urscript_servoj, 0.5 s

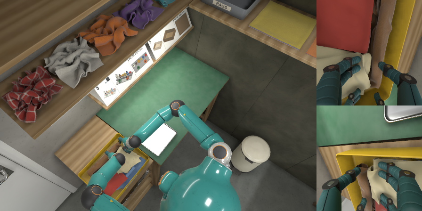R joints 92 39 -94 96 -123 60 93, 543 -51 48, 45 7 -89, -89 7 -45, 40, tips 0 -29 146, 12 28 147, -12 28 147. L joints 110 34 -120 96 -115 43 102, 543 56 49, 46 -4 -89, 89 0 46, 40, tips 0 29 146, 12 -28 147, -12 -28 147. Torso joints 478. Base. Camera 67 224 1422, 30 -41 -86, -79 -62 1
servoj([1.5991, 0.6894, -1.6444, 1.6813, -2.1506, 1.0462, 1.6184]) # right
rq_move(175) # right
set_thumb([0.000, -0.029, 0.146]) # right
set_index([0.012, 0.028, 0.147]) # right
set_middle([-0.012, 0.028, 0.147]) # right
servoj([1.9246, 0.5894, -2.0861, 1.6782, -1.9991, 0.7581, 1.7793]) # left
rq_move(174) # left
set_thumb([0.000, 0.029, 0.146]) # left
set_index([0.012, -0.028, 0.147]) # left
set_middle([-0.012, -0.028, 0.147]) # left
set_torso([0.478])
set_base([0.000, 0.000, 0.0000])

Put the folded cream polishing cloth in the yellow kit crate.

servoj([1.5888, 0.6769, -1.6482, 1.6564, -2.2034, 1.0355, 1.6386]) # right
set_thumb([0.000, -0.028, 0.146]) # right
servoj([1.9207, 0.5737, -2.1043, 1.6530, -2.0509, 0.7441, 1.8193]) # left
